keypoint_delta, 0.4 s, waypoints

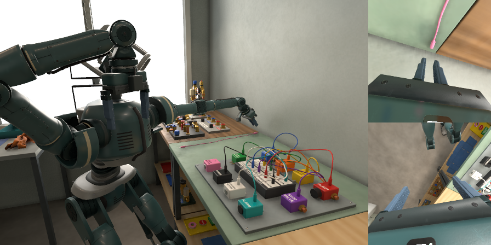R -149 152 592, 0 100 0, 55 0 83, 110. L 462 445 1500, 58 78 23, -38 1 92, 19. Base. Camera 519, -1 27 96, 100 3 0

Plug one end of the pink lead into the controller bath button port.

R500500500 L491567495519481510520481510 B500500500
